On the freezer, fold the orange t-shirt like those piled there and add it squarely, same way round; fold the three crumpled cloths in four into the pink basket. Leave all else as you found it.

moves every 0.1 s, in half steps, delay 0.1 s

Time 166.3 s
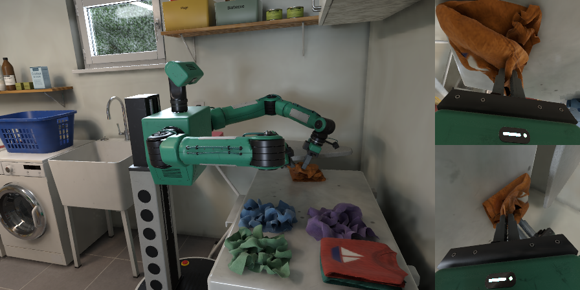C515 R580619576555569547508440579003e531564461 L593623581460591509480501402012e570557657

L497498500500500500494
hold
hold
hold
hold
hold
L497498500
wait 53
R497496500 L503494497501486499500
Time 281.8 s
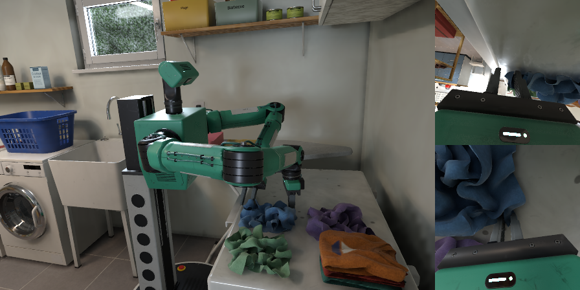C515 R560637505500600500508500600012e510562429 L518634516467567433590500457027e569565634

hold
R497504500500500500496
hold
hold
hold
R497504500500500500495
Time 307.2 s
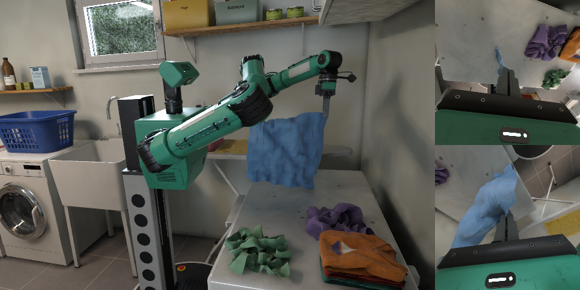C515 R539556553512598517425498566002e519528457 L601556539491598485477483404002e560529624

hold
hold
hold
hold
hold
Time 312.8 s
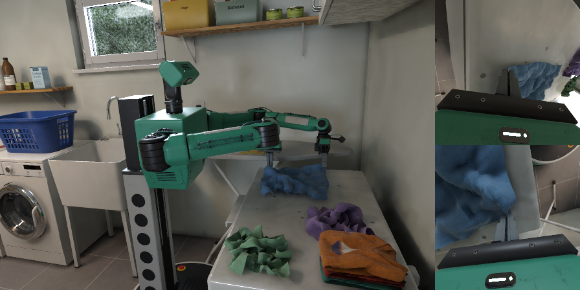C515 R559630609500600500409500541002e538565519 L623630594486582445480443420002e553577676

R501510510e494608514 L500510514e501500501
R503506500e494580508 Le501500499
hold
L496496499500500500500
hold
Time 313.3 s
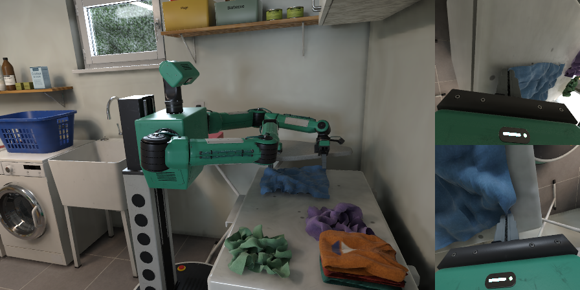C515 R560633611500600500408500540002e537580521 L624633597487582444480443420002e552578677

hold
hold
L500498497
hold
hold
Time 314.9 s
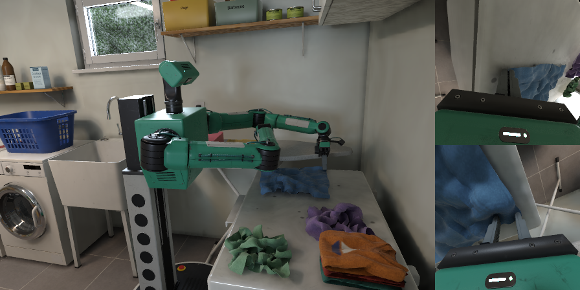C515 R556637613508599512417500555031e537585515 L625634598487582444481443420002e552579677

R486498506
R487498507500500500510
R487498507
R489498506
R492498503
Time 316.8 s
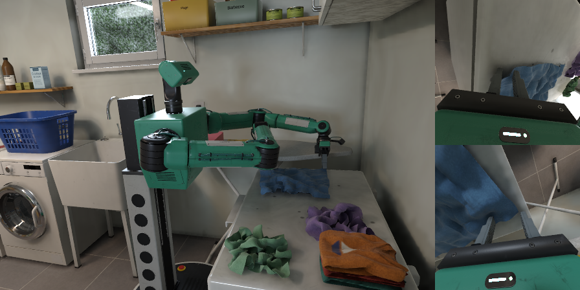C515 R553634615508599512417500556053e537583517 L624633597486581444480442421030e552579677

R507438487500502500500 L508448540503498500504
R501438473501514501500e506480477 L500438511507500499500
R494450458501528504500 L489450475514500497500e511466486
R493460448503534506500 L484460450518500496500
R496462448503536506500 L486460452517500494505
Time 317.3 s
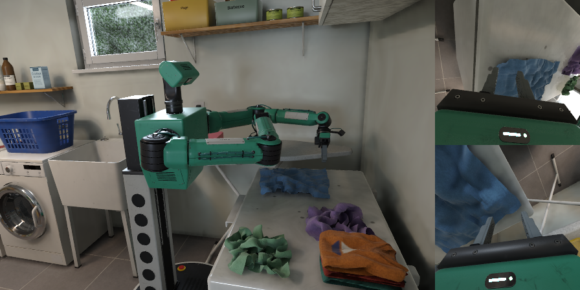C515 R553621609507599511425498566055e539578512 L625622599488585449480448417036e552574678

R494464452501536507500 L484462453517500494500
R494462455501534507500 L484460456517500497503
R493462453503534506500 L486458455517500497500
R493462451504536507500 L484460453517500494500e521464459
R493462451503536506500 L484462453517500494500
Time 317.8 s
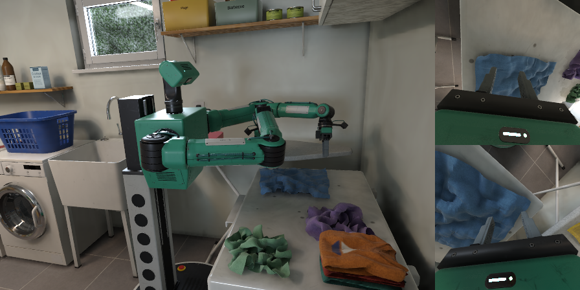C515 R552612596506599512450493586055e540575500 L621612587491593463478462410044e556566671

R494462452501534507500 L486460455516500496505
R496460453501534507500 L486458455517500497500
R494462452503536506500 L484460456518500496503
R493462451503536506500 L484460453518500496500
R494462452503534506500 L484460453516500496503e516464448
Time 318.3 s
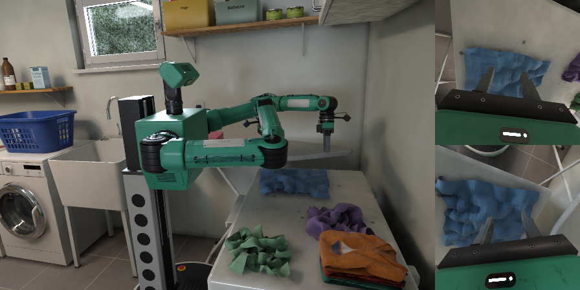C515 R551602584505599513481489597055e539573489 L618603575495597478477477405052e560556660

R494462452501534507500 L484458453516500496500
R493464456501532507500e490456451 L484462459516500496500
R494478472501522504500 L490476473511500497500
hold
hold
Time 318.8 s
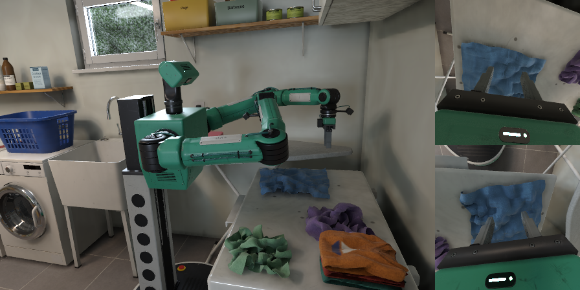C515 R550595574504599514506486599055e537565479 L615595566498599490477490403055e563548648

hold
hold
hold
R496498496 L496496496
hold
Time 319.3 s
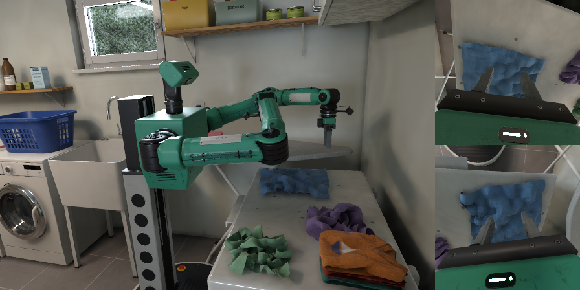C515 R550595574503599513506486599055e537565479 L615595566498599490477490403055e563548648

hold
L496498499
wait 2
R492522486497502500489 L489522477501502499500
R487544473494504503478 L479544456504502499500
R486558466494504503500 L473558442507502499500e516516453
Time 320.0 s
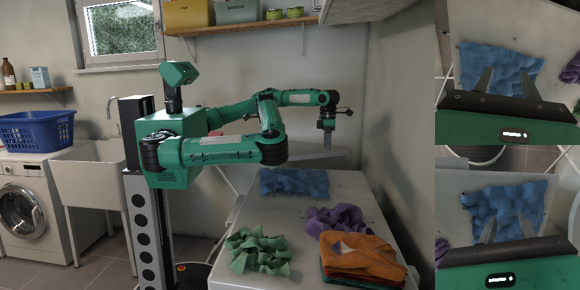C515 R550598573503599512507488599034e537566478 L614598563498600490476490403055e563548647

R486556466493504501489 L473556442507502499500e513512453
R484556467493504501500 L473554445504502499500
R483554469493504501489 L472554449504502499500
R486556469492506503500 L473554448506502497500
R484556467492506503489 L473554445506502497500
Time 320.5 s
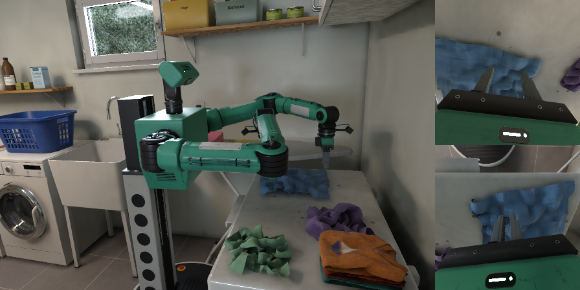C515 R546613564502600506511494599011e535573471 L607613549499600496475496403055e567553637

R486556466493504501500 L473556445506502497500
R486554469493504501500 L475554449504502499500e508524443
R489548480 L483548463e506520458
R493540490 L492540480
R494538494 L494538492500500500500
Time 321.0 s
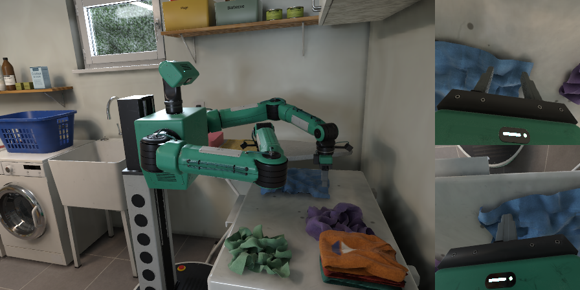C515 R544627557500600500515500599000e534580466 L602627537500600500473500404055e569558624

R496538496 L494538492
R496538493 L496538490
R496536493 L496536490
R496522496 L496522493
hold
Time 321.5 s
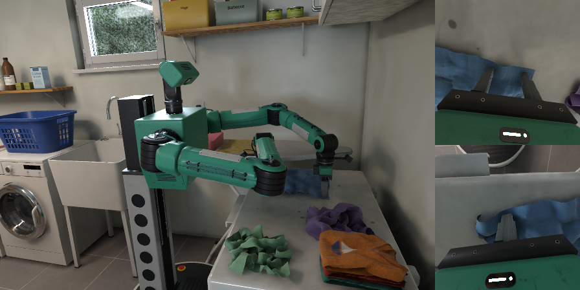C515 R543637556500600500515500599000e532585464 L601636535500600500473500404055e569564621

hold
hold
R492500500
R484500501
R479500501
R479500501
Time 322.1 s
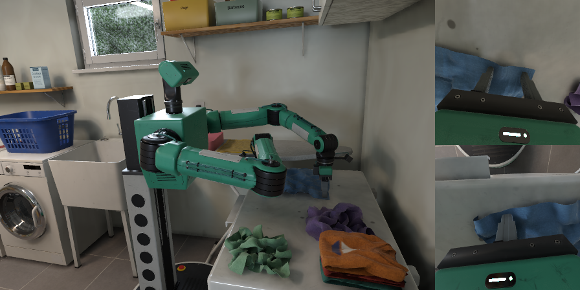C515 R541637556500600500515500599000e532586464 L601636534500600499473499404055e569565621

R479500501
R479500501
R479500501
R479500501
R486500500
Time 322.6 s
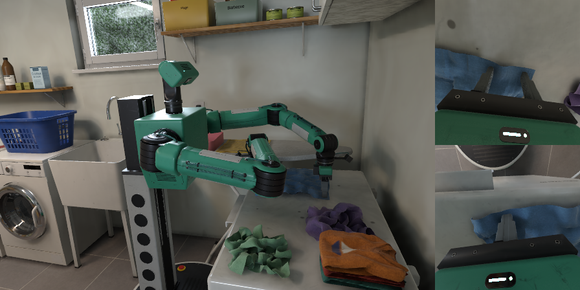C515 R536637556500600500515500599000e532586464 L601636534500600499473499404055e569565621

hold
hold
R500466503500510500511 L499472504501496499494e499480499
R501436507500518500524 L501440510501494499500
R506434523500514500500 L510432530500494500500
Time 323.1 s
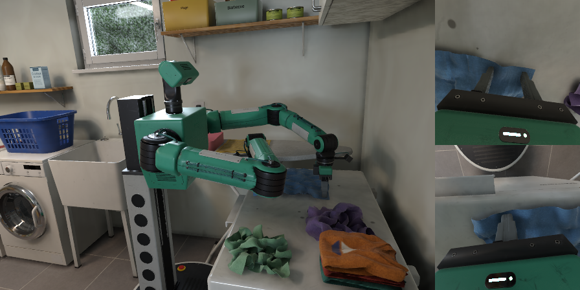C515 R535635556500600500517500599008e532586465 L601635535500600500474500403049e569563621

R510452538500506500513 L517452551
R517464545 L524464561
R518468547500500500513 L527466561e496486538
R517468545 L524466558e493484541
R516470544 L523470557e493488538
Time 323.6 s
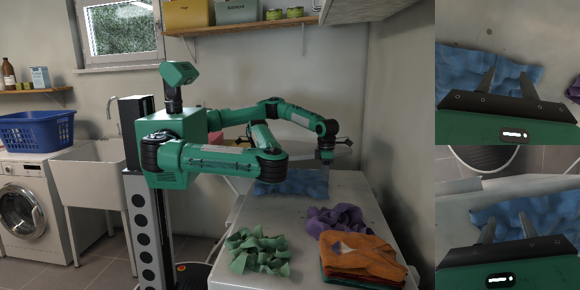C515 R538623565500600500524500597050e536578474 L607622547500600500477500403049e568557631

R516488547 L520490559e493500541
R513508550 L516508558
R508514534 L508512537
L501504513
hold
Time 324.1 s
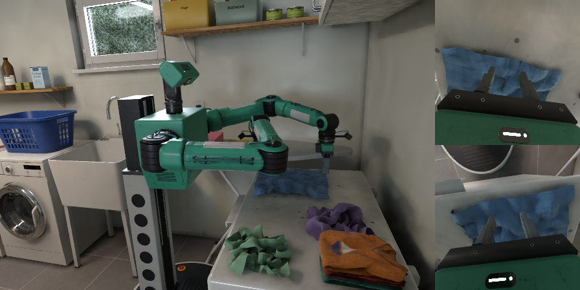C515 R543621577500600500524501597050e538577486 L612621561500600499477499403049e566556642

hold
R493524501 L494522497
R489552503 L490548499
R487566501 L489564497
R489562500 L490558496e504526493
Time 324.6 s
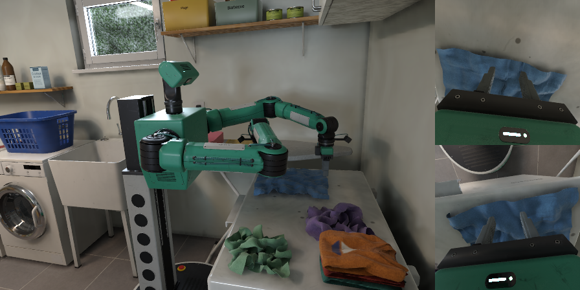C515 R542626577500600500524500597050e538580486 L611626561500600500477500403049e567559642

R492548500 L490546496
R494532500 L494530497
R497516500 L496516499
hold
R499504499
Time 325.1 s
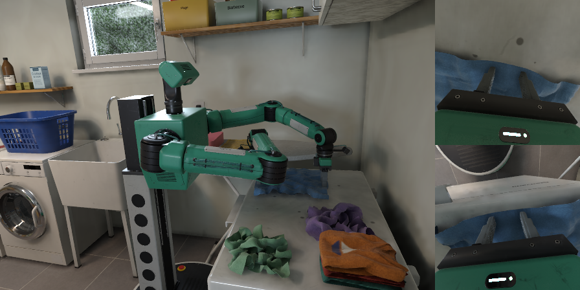C515 R540637578500600500524500597050e538585486 L610636560500600500477500403049e567564642

hold
R499504499501500499493 L499502501501500501494
hold
hold
hold
R499504499503500500494 L499502499501500499494
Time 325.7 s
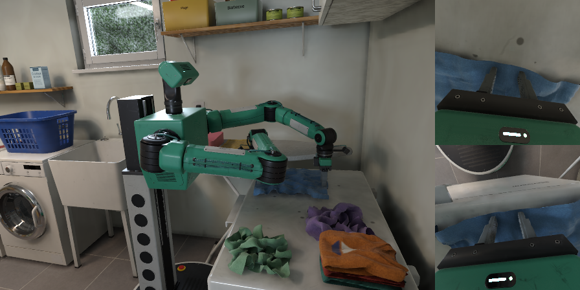C515 R540637578500600499523501597043e538585486 L610636560500600500477500403043e567564642

hold
hold
hold
R499504501500500500493 L497502500500500500493
hold
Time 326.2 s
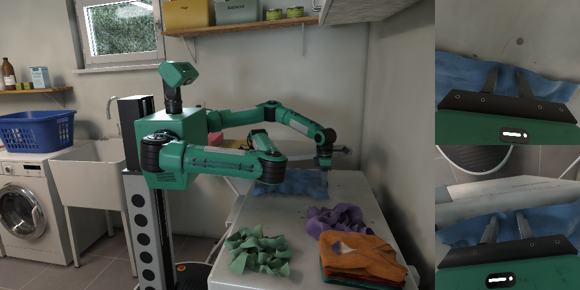C515 R540637577500600500523500597030e538585486 L610636560500600500477500403030e567564641

hold
R499504499
R499504499503500500494 L497502500501500501494
hold
hold
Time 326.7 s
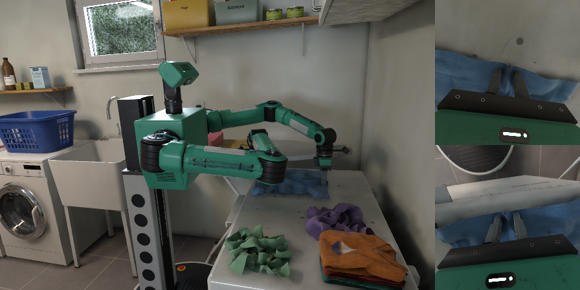C515 R540637577500600500523500597025e538585486 L610636560500600500477500403024e567564642

hold
R497504500501500499494 L499502501500500500494
hold
hold
hold
R500504500500500500493 L497502500501500499494
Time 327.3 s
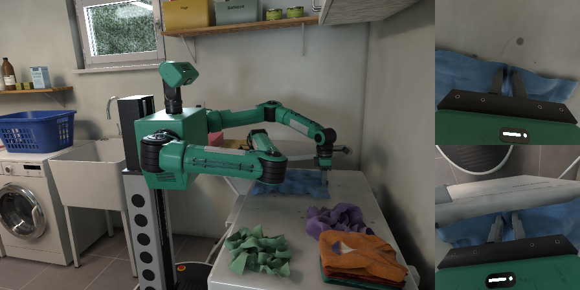C515 R540637578500600500523500597019e538585486 L610636560500600499477499403018e567564642

hold
hold
R499504499
R499504499501500499496 L497502500501500501495
hold
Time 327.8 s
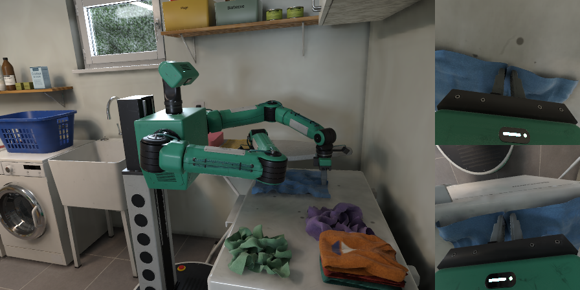C515 R540637578500600499523500597006e538585486 L610636560501600500477500403005e567564642

hold
hold
R499504499501500501495 L500502500500500500495
hold
R499504499
L497502500
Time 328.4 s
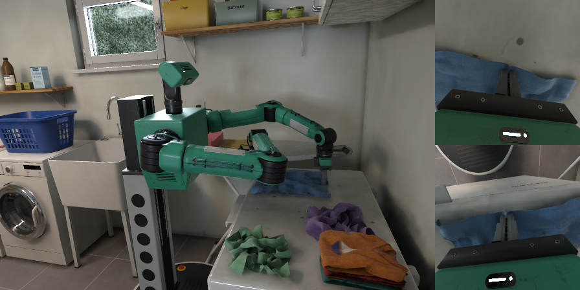C515 R540637578500600500523500597002e538586485 L610636560500600500477500403002e567564642

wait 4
R499490499 L499490499
R497478500 L499478499
R497468500 L499468499
R494464500 L499464499
R496464499 L499464499
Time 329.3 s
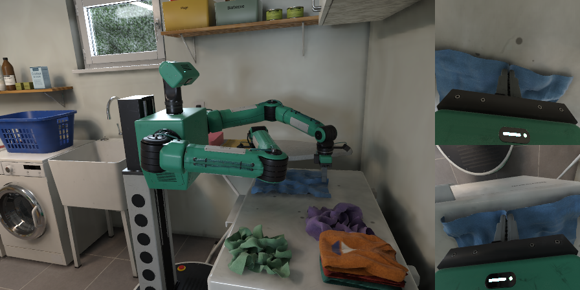C515 R540633578500600500523500597002e538584486 L610632560500600500477500403002e567562642

R496464499 L500464497e499482496
R496456499 L500456500e499478496
R497446500 L500446500e497474497
R497442500 L497440500
R497442500 L497440500
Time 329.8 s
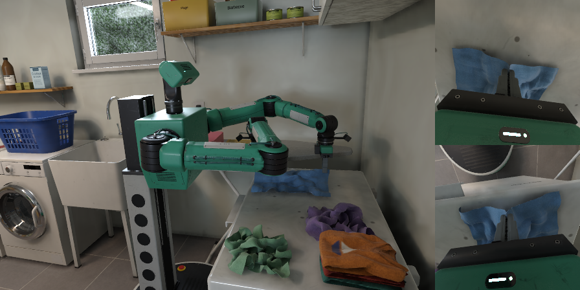C515 R540621578500600500523500597002e538578486 L611621560500600500477500403002e566557642

R496442499 L500440500
R499440499e501458501 L500440500e500494494
R499442499e499442499 L499440499e496474493
R497440500e497444500 L500440500e494466492
R496440499e496456501 L499438499e496468490
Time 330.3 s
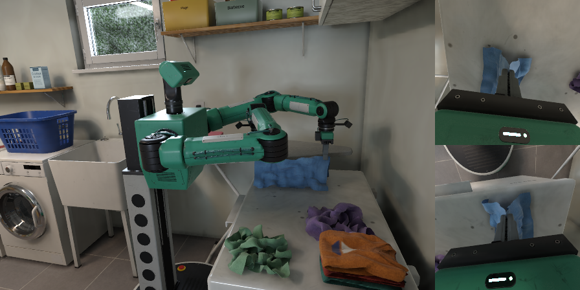C515 R540606578500600500523500597002e539566487 L611606560500600500477500403002e565551642

R496446499e496456501 L497446500e497480492
R499466499e496466499 L500464500e499488493
Le500496494
hold
hold
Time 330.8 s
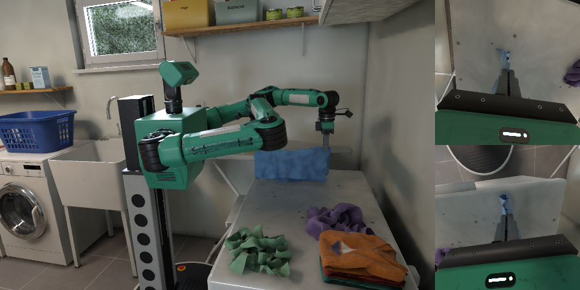C515 R540597578500600500523500597002e538557487 L611597561500600500477500403002e564545642

R496498499
hold
hold
R497498500 L497498500
hold
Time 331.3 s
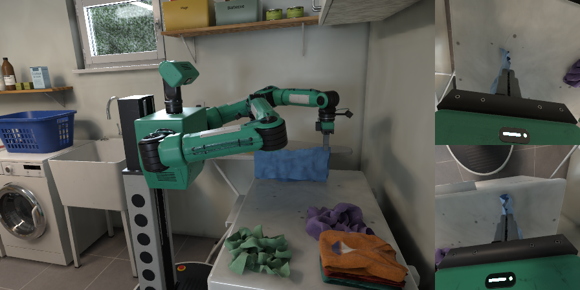C515 R540597578500600500523500597002e538557487 L611597561500600500477500403002e564545641

R497498500
hold
hold
hold
hold
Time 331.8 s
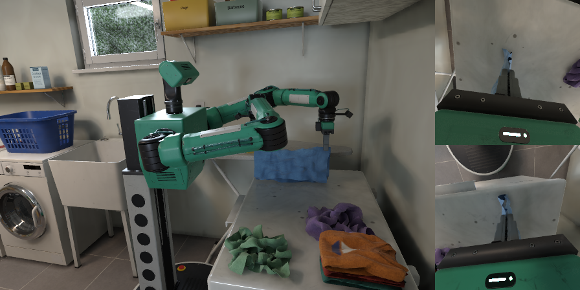C515 R540597578500600500523500597002e538557487 L611597561500600500477500403002e564545642

hold
hold
hold
hold
hold
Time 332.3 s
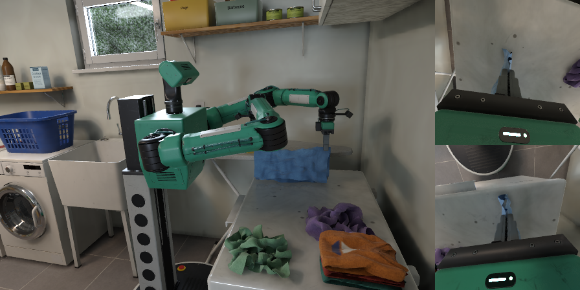C515 R540597578500600500523500597002e538557487 L611597561500600500477500403002e564545642

hold
hold
hold
R497508500501500499500 L499506499503500500500
R497518500504500499500 L499518496504500499500
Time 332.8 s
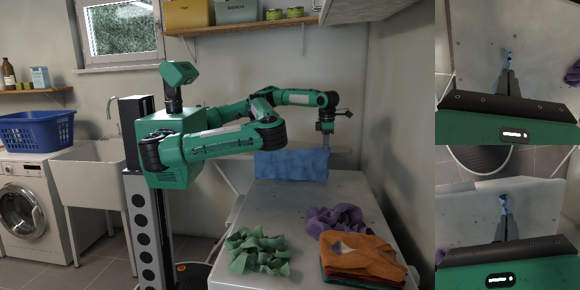C515 R540597578500600500523500597002e538557487 L611597561500600500477500403002e564545642

R496526490510500499500 L496528487508500497500
R494530477514500497500 L492530477511500497500
R492530469517500494500 L490530470516500496500
R489530469518500496500 L492528469517500494500
R490528470518500496500 L490528470518500496500
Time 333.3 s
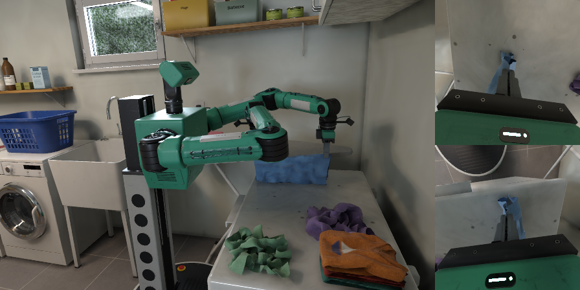C515 R539605574503599511523489597002e537563479 L610605556502599510477510403002e566547635

R492528472520502494500 L490528473518500496500
R492530472520502494500 L492528472518500496500
R492530472520500494500 L490528470517502494500e503506438
R493530470518500496500 L490530470517500494500e501506436
R492530469518500496500 L490530470517500494500
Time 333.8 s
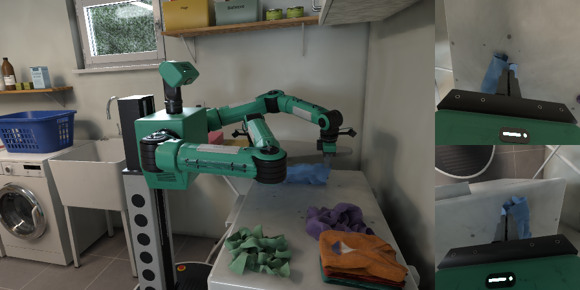C515 R537613567507596528522471593002e532575462 L609613549506597525477526406002e567548621

R490532470520500494500 L492530472518500496500
R490532470520500494500 L492530472518500496500
R493530470520500494500 L492528472518500496500
R493530470520500494500 L492530472517500494500
R492528472521500496500 L492528472517500494500
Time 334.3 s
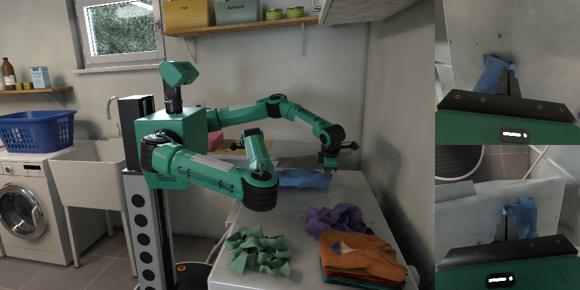C515 R535622559511589545521454586002e522587446 L607621541510591541479542412002e566552605

R492526472518500496500 L490526470518500496500
R492526472518500496500 L490524473518502496500
R493526470520500494500 L490524473517502494500
R492526472520500494500 L490524473517500494500
R492524472517500494500 L492524472517500494500e475528426
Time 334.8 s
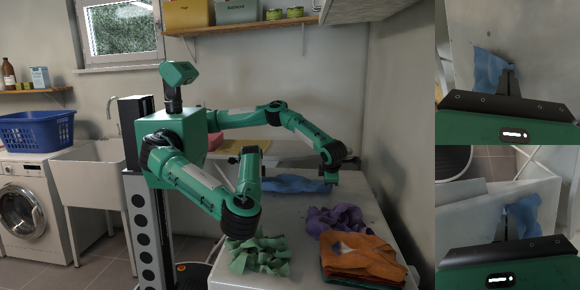C515 R533629551515579560519438577002e507599431 L605628533514583555480556420002e563558589

R492520475511500497500 L492518475511500497500
R493514479 L493514479
R494512483 L494510483
R494510486 L494510486
R496506490 L496504490
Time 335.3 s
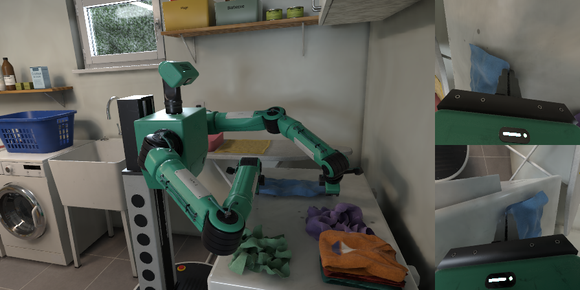C515 R532634545516574565517433572002e495603423 L603633527515579560482562424002e559563577

L497500497
hold
hold
R499498501
hold
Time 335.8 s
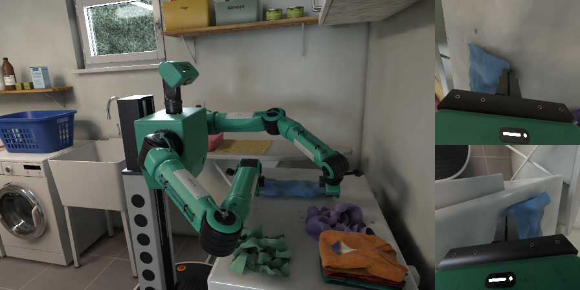C515 R531634544516574565518433572002e493603422 L603634526515579560482562423002e558564575

L499498504
L500498506
hold
hold
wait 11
R499496507500500500510 L499496507500500500510
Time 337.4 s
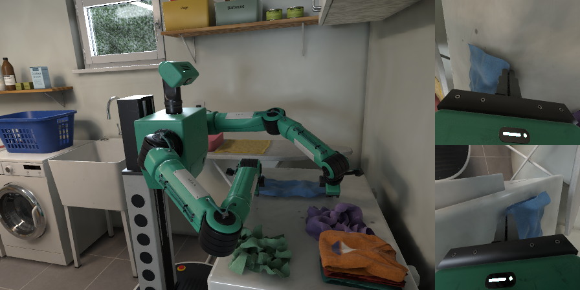C515 R531634544516574565518433572002e493603421 L603634526515579560482562423002e558564576

R501492510500500500520 L500492511500500500520
R501490513 L501490513
R500490508500500500508 L501490510500500500508
R496492496 L497492497
R493492482500500500504 L493490484500500500504
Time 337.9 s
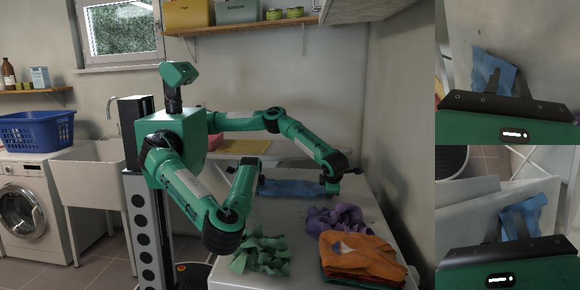C515 R532633546516574565518433572030e495603423 L604632528515579560481562424030e559563577

R493486473 L490486473
R492476472499500499505 L490476473500500500505
R494458480 L492460480
R496442490500500500505 L496442490500500500505
R496434496 L497432497e490466490
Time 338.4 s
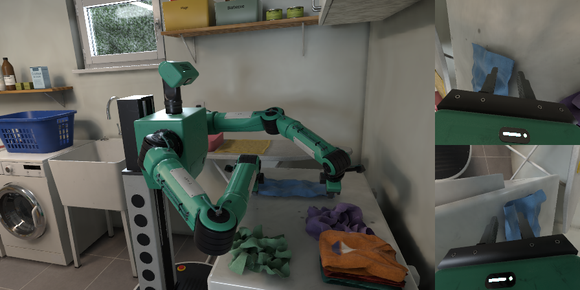C515 R530628539516574565517433572039e490599418 L602627522515579560481562424039e556562572

R499434496 L496434501497498500500
R508450497496506504500 L492450517489488500500
R518468501492512508500e530468510 L489468537479478501500
R525476506490516510500e534468514 L489476551473474501500
R527476504490516510503 L487476552472472500503
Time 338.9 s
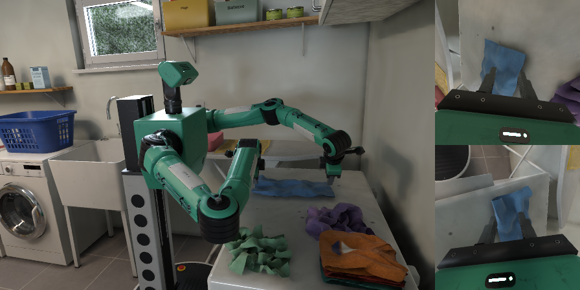C515 R532614538517576562522435573044e494590418 L601614524510583555487556418044e558553579

R525476503492516508500 L484474549473472501500
R524476501492516508500 L483474548473472501500
R524476501490516510500 L486474548473472501500e517484593
R524476501490516510500 L489474548473472501500e511486593
R524476501490516510500 L487476547473472501500e507492592
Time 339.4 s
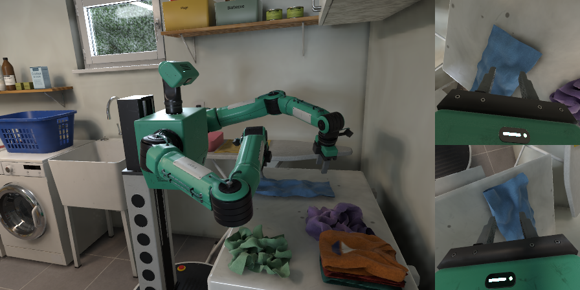C515 R539608538518583553538444574047e502582423 L598607536499594534509534406047e565546605

R523478503490516510500 L487476547473472501500
R524476501492516508500 L487472547473472501500
R524476501492516508503 L487472547475474503503
R523476500490516510500 L487472547473474501500
R523476500490516510500 L489472545473472501500
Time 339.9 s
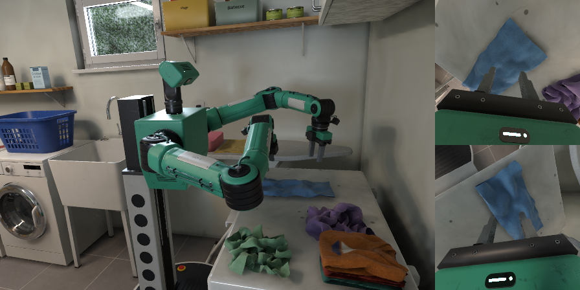C515 R546602538518588543554454571050e509575428 L595601548492599509532511406050e566545631

R524476501490516510500 L489472545473472501500
R521478501492516508500 L490474541475476503500e480506579
R511486500 L493484527484484501500
R503494500499504501500 L496492510
hold
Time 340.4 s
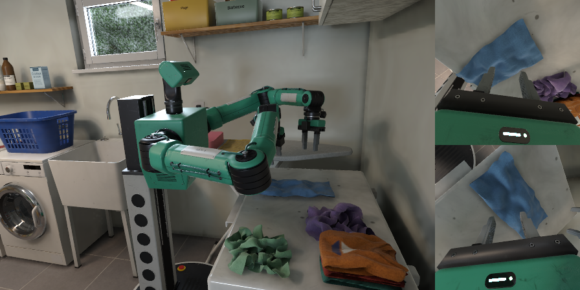C515 R551597538516593534566464566050e515568434 L593595559491599485552492415050e561546653

hold
hold
hold
R499500501
hold
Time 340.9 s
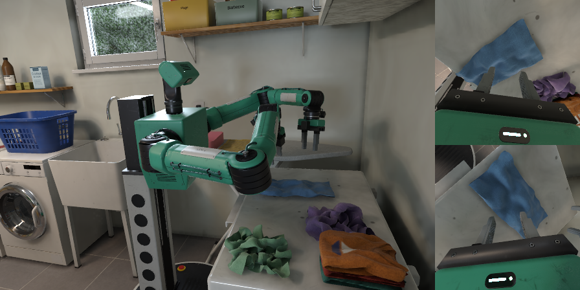C515 R552597538516593534566464566050e515568434 L593595559491599485552492415050e561546653

hold
R499498501
hold
hold
R506510497500514506500 L489510503499490501500
